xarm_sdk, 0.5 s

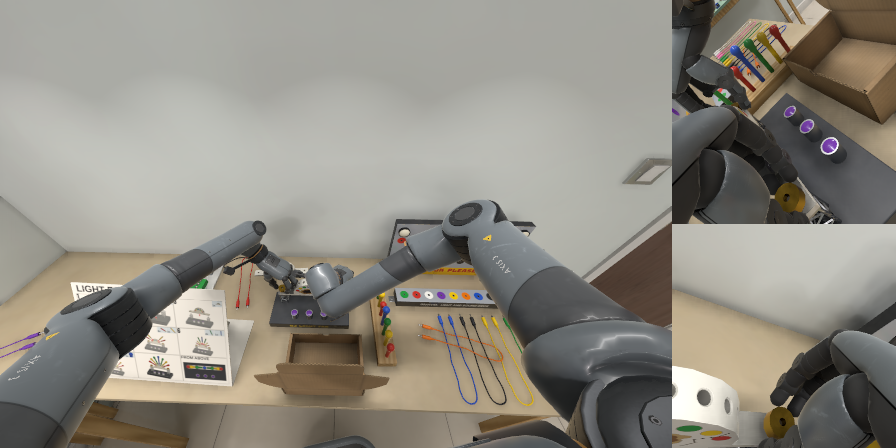R 545 -89 111, -1 -1 -100, 76 -65 0, 29, tips 17 23 124, 25 68 125, 6 69 125, -13 40 66. L 581 97 113, 0 -1 -100, 40 92 -1, 26, tips 17 -25 124, 25 -68 125, 6 -67 124, -13 -40 67. Base. Camera 133 -12 782, 73 -13 -67, -17 -99 0
right.set_servo_cartesian([544.6, -89.2, 111.1, -179.8, 0.6, 49.1])
right.set_gripper_position(256)
right.move_thumb(17.2, 23.2, 123.8)
right.move_index(25.4, 68.2, 125.0)
right.move_middle(5.6, 69.2, 124.7)
right.move_ring(-13.1, 40.5, 66.2)
left.set_servo_cartesian([580.7, 97.2, 112.8, -179.3, 0.0, 156.4])
left.set_gripper_position(227)
left.move_thumb(17.1, -25.2, 124.1)
left.move_index(25.4, -67.8, 125.1)
left.move_middle(5.6, -67.0, 124.4)
left.move_ring(-13.1, -40.5, 66.7)
base.move(0.0, 0.0, 0.0)

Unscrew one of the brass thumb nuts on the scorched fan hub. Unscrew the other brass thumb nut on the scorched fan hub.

right.set_servo_cartesian([544.7, -88.9, 110.9, -179.7, 0.5, 49.1])
right.set_gripper_position(28)
right.move_thumb(18.0, 44.0, 118.9)
right.move_index(24.0, 55.1, 122.1)
right.move_middle(5.6, 56.9, 121.8)
right.move_ring(-13.1, 40.5, 63.2)
left.set_servo_cartesian([580.4, 96.3, 111.1, -179.8, -0.3, 156.5])
left.set_gripper_position(22)
left.move_thumb(19.1, -47.9, 117.6)
left.move_index(24.2, -56.7, 122.0)
left.move_middle(5.6, -56.5, 121.1)
left.move_ring(-13.2, -40.6, 61.6)
